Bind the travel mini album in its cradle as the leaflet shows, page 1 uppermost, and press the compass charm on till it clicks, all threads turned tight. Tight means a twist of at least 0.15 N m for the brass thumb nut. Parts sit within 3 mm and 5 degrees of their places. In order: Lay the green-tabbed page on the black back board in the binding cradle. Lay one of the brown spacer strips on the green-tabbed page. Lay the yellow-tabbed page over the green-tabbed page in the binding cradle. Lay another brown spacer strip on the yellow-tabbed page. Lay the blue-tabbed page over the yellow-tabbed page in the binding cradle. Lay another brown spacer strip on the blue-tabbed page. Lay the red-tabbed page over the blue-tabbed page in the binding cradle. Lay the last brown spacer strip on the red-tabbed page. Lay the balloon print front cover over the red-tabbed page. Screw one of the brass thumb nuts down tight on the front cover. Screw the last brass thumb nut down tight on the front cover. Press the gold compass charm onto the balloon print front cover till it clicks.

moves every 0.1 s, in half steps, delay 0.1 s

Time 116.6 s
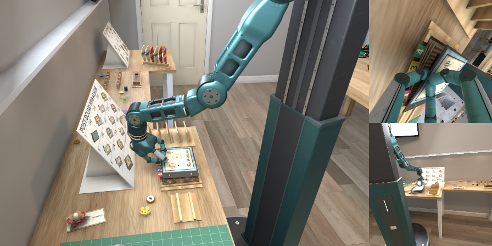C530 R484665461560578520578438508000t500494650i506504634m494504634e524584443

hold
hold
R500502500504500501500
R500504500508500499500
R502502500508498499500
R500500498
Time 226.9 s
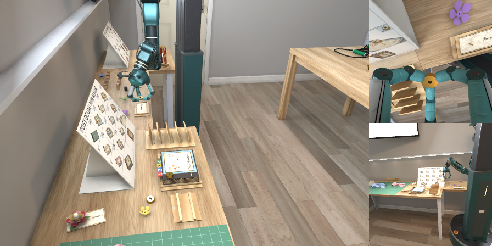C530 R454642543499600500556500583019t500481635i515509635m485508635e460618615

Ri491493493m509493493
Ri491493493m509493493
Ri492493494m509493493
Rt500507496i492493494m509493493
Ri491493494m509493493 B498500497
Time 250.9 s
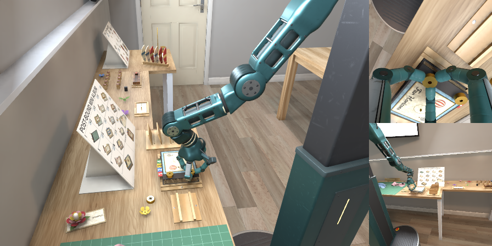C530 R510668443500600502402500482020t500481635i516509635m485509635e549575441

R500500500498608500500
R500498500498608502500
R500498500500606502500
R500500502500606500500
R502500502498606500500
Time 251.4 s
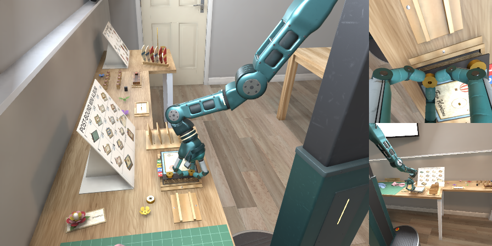C530 R510668443500600501430499571020t500481635i516509635m485509635e555578447

R502500500498606502500
R502500500500606502500
R502500500500608502500
R502500500502606500500
R502500500502606500500
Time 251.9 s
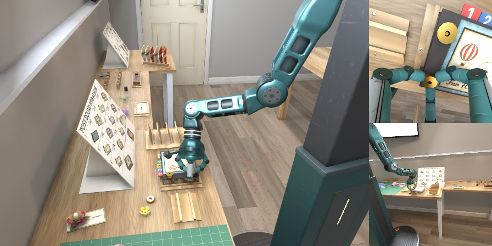C530 R510668443501600500520500598020t500481635i516509635m485509635e573585447

R500500500502606502500
R500500500502600502500
R502500500502588502500
R502500500502580502500
R500500500500558502500
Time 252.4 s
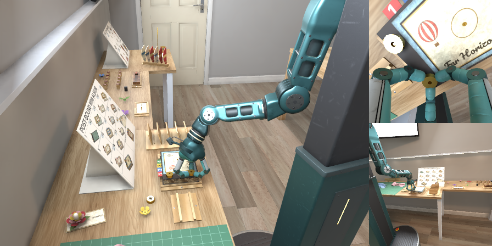C530 R510668443501600500590499544020t500481635i516509635m485509635e587587443

R498498498500526502500
Rt500503499i496497498m504497498
Rt500502499i497498498m503498498
R500500500500500500500i497498498
Ri497498498m503498498
Rt500501499i498499498m502498498
R500498500t500501500i499500500m501499500
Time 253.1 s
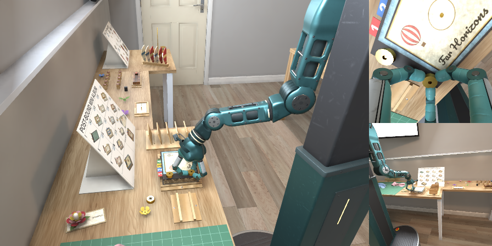C530 R510668443500600500598500519021t500480635i516509636m484509636e590587442

R500498500500498500500t500499500i501500500m499500500
R500498500500494500500t500499500m499501500
R500500500500484500500t500498500i502501500m498501500
R502500500500458498500t500497500i502501500m498501500
R500500502500432498500i503502500m498501500
R498500502500414500500i502501500
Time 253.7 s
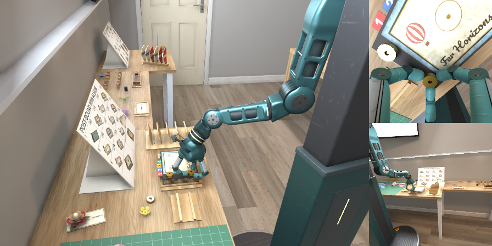C530 R511668443500600500594500534026t500478636i518511636m482510636e589587443

R498500500500402500500m498501500
R498500500498396500500
R498498502498394500500i501501500
R498498502500394500500
R498500502500394500500
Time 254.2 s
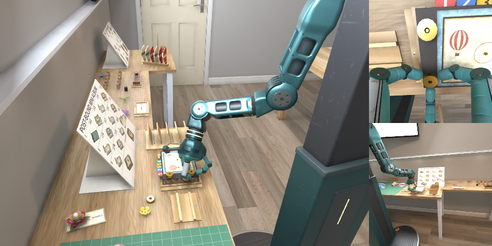C530 R510668443500600500534500594031t500476636i520512636m480512636e576585446

R500500500500392498500
R500500500500394498500m499500500
R500500500500394498500
R500500500500394498500
R498498500502394498500
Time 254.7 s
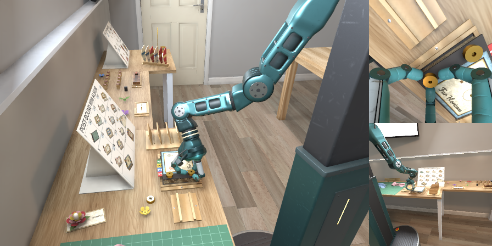C530 R510668443499600500441500581032t500476636i521512636m479512636e558579448

R498498500502394500500
R500500500500394500500
R500500498500394500500
R500500498500394500500
R500500498502394500500
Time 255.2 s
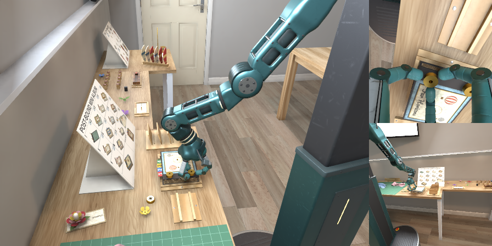C530 R510668443500600500400500497032t500476636i521512636m479512636e548574442

R500500500502394500500
R502500498502394500500
R502500498500394500500
R502500500500394500500
R502500500500396500500
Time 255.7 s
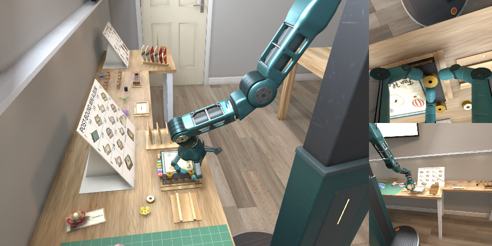C530 R510668442500600500447500415032t500476636i521512636m479512636e559580437

R502500500500396502500
R502500500500394502500
R502500500500394502500
R502500500500394502500
R502502500500394502500
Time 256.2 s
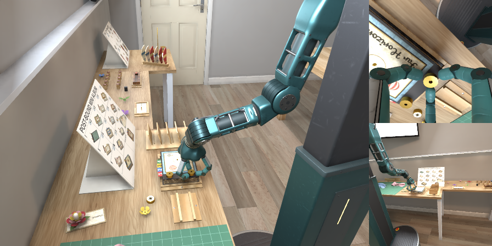C530 R510668442501600500540499408032t500476636i521512636m479512636e577586439

R502502500500402502500
R502500500498414500500
R500500500498422500500
R498500502500446502500
hold
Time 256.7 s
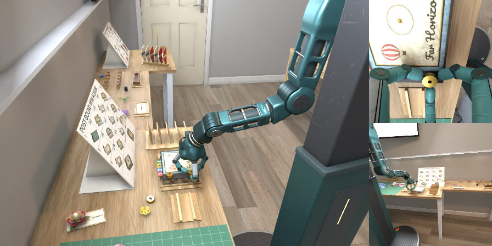C530 R511668442501600500596499471032t500476636i521512636m479512636e589587442

hold
hold
Rt500504500i497498500m503498500
R502500500500502500500i496498500m504498500
R500500500500506500500t500504500i496498500m504498500
R500500500500514500500t500500499i498499499m502499499
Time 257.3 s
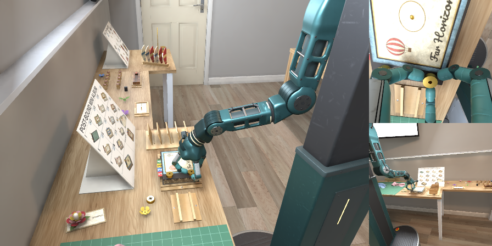C530 R510668443500600500598500480027t500479636i519511636m481511636e590587442

R502500500500540500500t500504497i493496495m507496495
R502500498500566500500t500506496i491495493m509495493
R498500500500584500500t500505497i494497496m506497496
R496498500500596500500t500505498i494496496m506497497
R498498500500602500500t500505497i493496495m507496496
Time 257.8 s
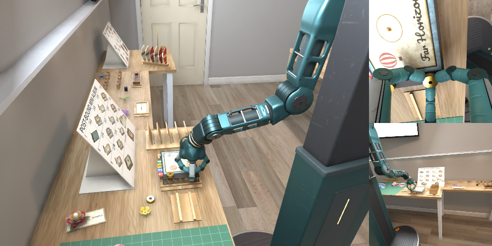C530 R511668442500600500580500440020t500481635i516509634m484509634e586587441

R498498498500606500500t500506497i492495495
R498498498500606500500t500506496i491495494m508495494
R498498498500608500500
R498500500500608498500m508495495
R498498500500606498500t500505497i492495495m507496496
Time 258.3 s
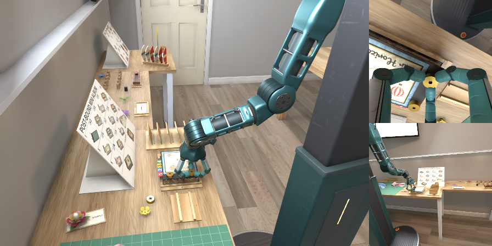C530 R510668442499600500497500400020t500481635i515509634m485509634e570584437

R498498500498606498500i493495495
R498498500498606498500
R500498500498608498500
R500498500498608500500m506496496
R498500500498606500500i494495496
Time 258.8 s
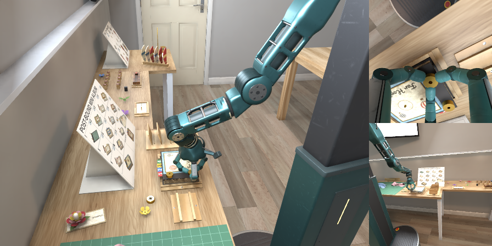C530 R510668442500600501416500446020t500481635i516509634m484509635e552576438

R498498500498606500500t500504498i494495496
R498498500498608500500i494495496m506497497
R500500500498608502500
R500500502498608502500
R500500502498606502500
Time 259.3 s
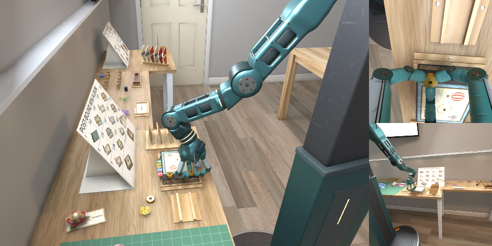C530 R510668443500600501408500540020t500481635i516509635m484509635e550575445

R498500500498606502500i494495496m505497497
R498500500500608502500i495495496
R500500500500608502500i495496496
R500500502500606502500i495496496
R500500502500606502500i495495496
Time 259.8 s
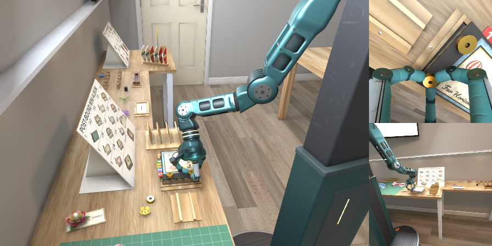C530 R510668443501600501481499598020t500481635i516509635m484509635e565582448

R500500500500606502500i495495496
R500500500500606502500i495495496
R502500500500606502500i495495496
R502500500500600502500i495495496
R500500500502590502500i495495496
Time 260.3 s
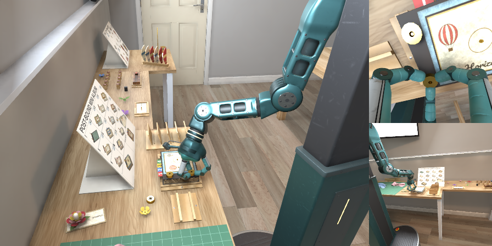C530 R510668443501600500571499571020t500481635i515509634m484509635e583587444

R500500500502580500500i495495496
R500500500500556502500i495495496
R500500498500526502500i495495496
Ri495495496
R500500500i495495496
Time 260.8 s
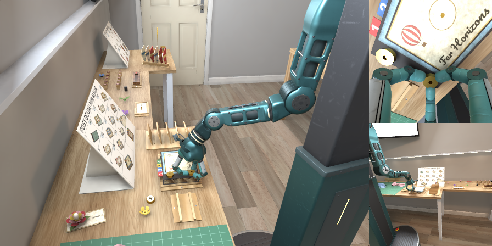C530 R510668443500600500598500519020t500481635i516509634m484509635e590587442

Ri495495496m505497497
Rt500502499i498498499m502498499
R500498500500498500500t500499500i500500501m501500500
R500498500500496500500i501500500m499500500
R500500500500492500500t500498500i501501499m499501500
R500500500500472498500t500498500i502501499m498501500
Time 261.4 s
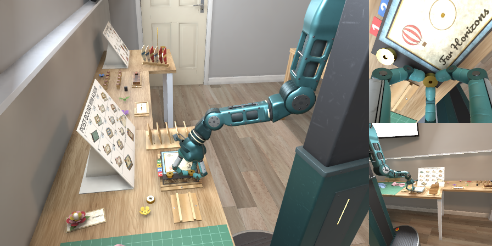C530 R510668443500600500598500521023t500480635i517510636m483510636e590587442

R500500500500444498500t500498500m498501500
R500500502498424500500
R498500502498408500500t500499500i502501501m498501500
R498500500500398500500t500499500i502501501
R498500500500394502500t500499501m498501501
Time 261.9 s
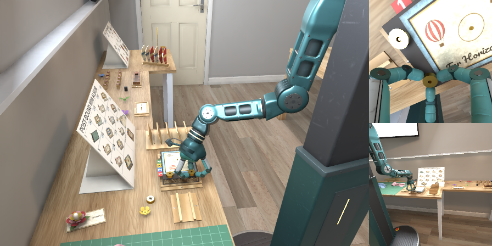C530 R511668443501600500574499567028t500477635i519511635m481511636e584587444

R498500500498394500500t500499501i501501501
R498500502500394498500
R498498502500394498500
R500500500500392498500
R500500500500394498500
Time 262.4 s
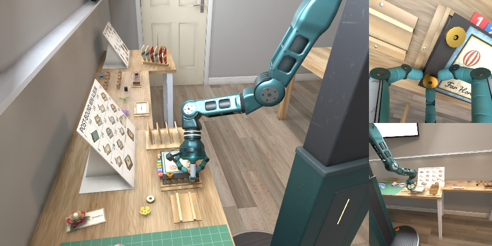C530 R510668443500600500486500599031t500476636i520512636m479512637e567583448

R500500500500394498500
R498498500500394500500
R498498500500394500500
R500500500502394498500
R500500498502394498500
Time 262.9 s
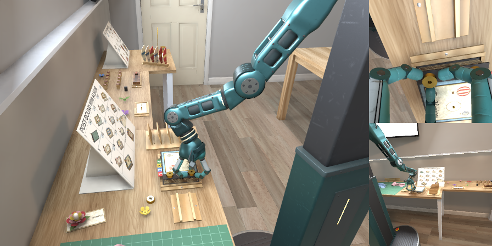C530 R510668443499600500410500544031t500476636i520512636m479512637e551576446

R500498498500394500500
R500498498500394500500
R502500498500394500500
R502500498500394500500
R502500500502396500500
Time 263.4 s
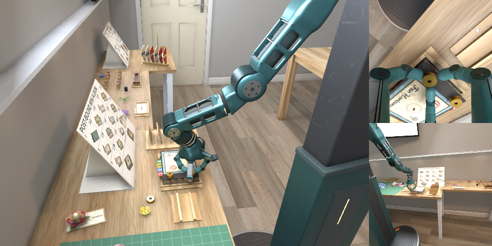C530 R510668442500600499414500450031t500476636i520512636m479512637e551576439

R502500500502394500500
R500500500500394502500
R502500500500396502500
R502502500500396500500
R502502498500394500500
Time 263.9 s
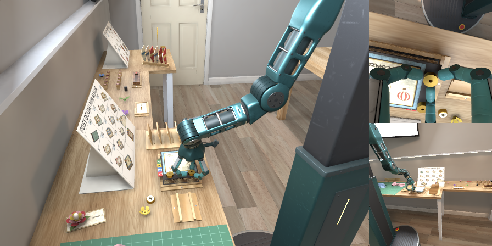C530 R510668442500600500493500400031t500476636i520512636m479512637e568583437

R502500500500394502500
R502500500500394502500
R502500500498396502500
R502500500498406502500
R502500500498418502500
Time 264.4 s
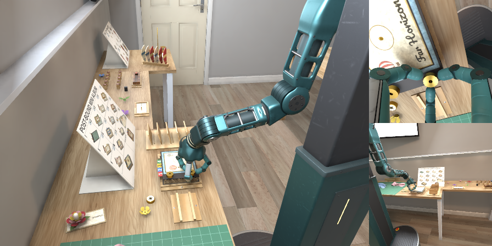C530 R510668442501600500578499438031t500476636i520512636m479512637e585587441

R500500500500434502500
R498500502500462502500
hold
hold
Rt500502500i499500500m501499500
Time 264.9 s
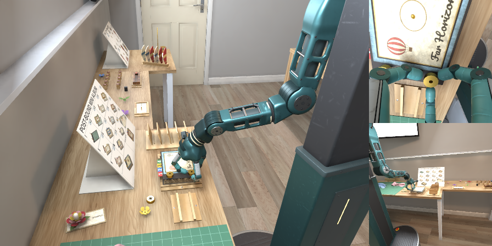C530 R510668442500600500598500481031t500476636i520512636m479512637e590587442

R502500502500502500500t500505500i496498500m504497500
R502500502500506500500t500505500
R502500500500514500500t500500499i499500500m501500500
R502502498500538498500t500503498i495497497m505497496
R500502500500564498500t500506496i491495494m509495493
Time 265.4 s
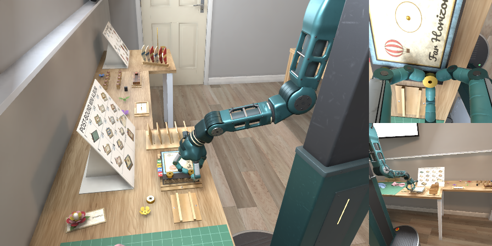C530 R511668443500600500596500472024t500479636i518510636m482510637e590587442

R498500500500582500500t500505498i494497496m507496496
R498498500500594500500t500505497i494497496m507496496
R498498500500602500500t500506497i494496496m507496496
R498500500502606500500i493496495m508495495
R498498500502606500500
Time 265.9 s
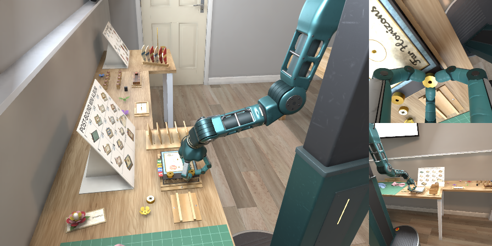C530 R511668442500600499546500411020t500481635i515509635m484509635e581586440

R498498500500608500500t500506496i492495495
R498500500498608500500t500506497i493496496
R498500500498606498500t500505497i494496496m506496496
R498498500498606498500
R498498500498608498500i495497497m505497497
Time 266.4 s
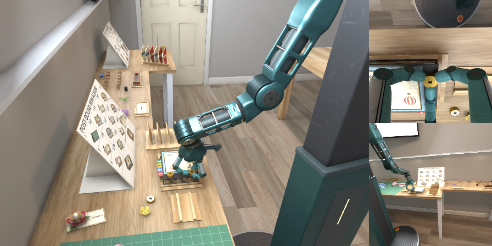C530 R510668443499600500453500412020t500481635i515509635m485509635e562581437

R498500500498606500500
R500500500498606500500t500504497
R500498500498606500500
R500498500498608500500t500504498
R500500500498608500500
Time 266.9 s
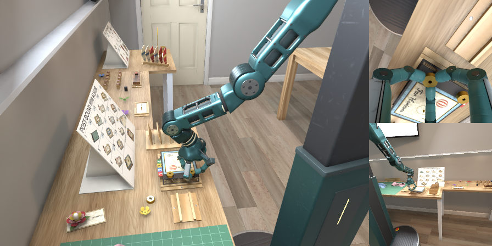C530 R510668443499600501401500490020t500481635i516509635m484509635e549575441

R500500500498606500500
R500500500498606500500
R500500500500606500500
R500500500500606500500
R500500500500606502500
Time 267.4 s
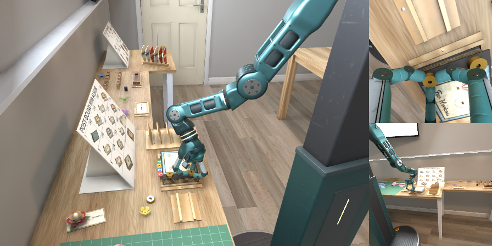C530 R510668443501600501436500577020t500481635i516509635m484509635e554577447

R502500500500606502500
R502500502500606502500
R502500500500606500500
R500500500500606500500
R500500500500606502500
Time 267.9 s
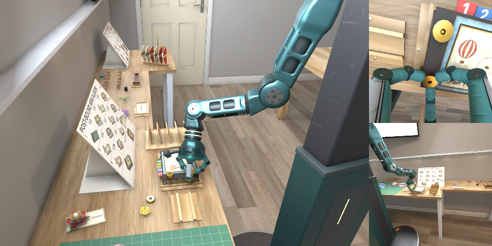C530 R510668443501600500528499596020t500481635i515509635m484509635e573585447

R502500500500606502500
R502500500500600502500
R500500500502588500500
R500500500502580500500
R498500500500560502500
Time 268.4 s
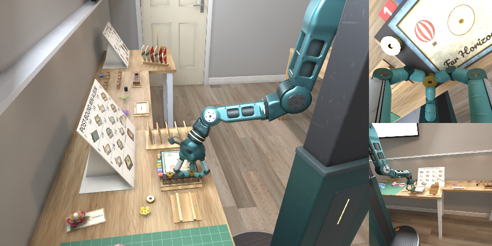C530 R511668443501600500592499539020t500481635i515509635m484509635e587587443

R498500500500530502500
hold
Rt500505497i496497498
hold
Rt500502499i498498499m503498499
R500498500500498500500t500499500i499500500m501500500
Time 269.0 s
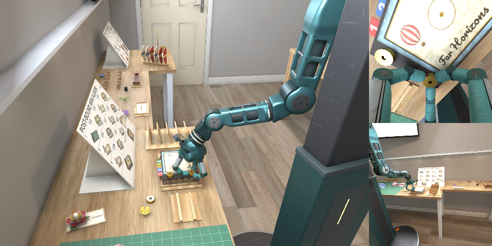C530 R511668443500600500598500519020t500481635i516509635m484509635e590587442

R500498500498494500500i501500500m499500500
R498500500498492500500t500498499i501501499m499501499
R500500502500474498500t500498499i502501499m498501499
R502500502500446498500t500497500i502501499m498501499
R500500500500426500500i502501500m498501500
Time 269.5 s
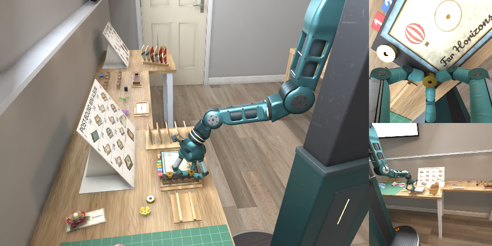C530 R511668443500600500594500533025t500478635i517510635m482510635e589587443

R498500500500410500500i502501501m498501501
R500500500500398500500t500499501i502501501
R498500500498394500500i502501501m499501501
R498500500498394500500
R498500502500394498500
